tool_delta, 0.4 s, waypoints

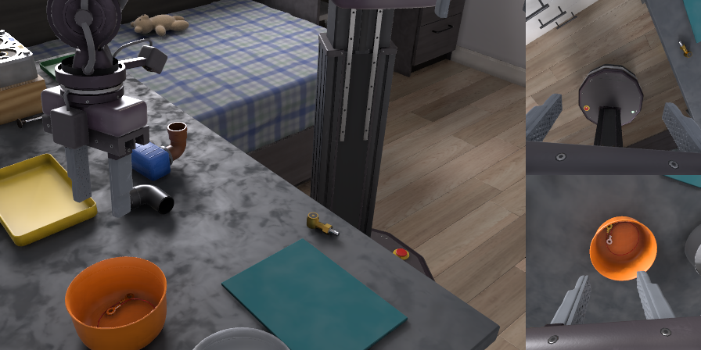R -184 386 525, -5 99 -15, 86 -3 -51, 50. L 293 237 745, 0 100 0, -99 0 -10, 110. Camera 564, 0 56 83, 100 0 0

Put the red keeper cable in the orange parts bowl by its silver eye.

done
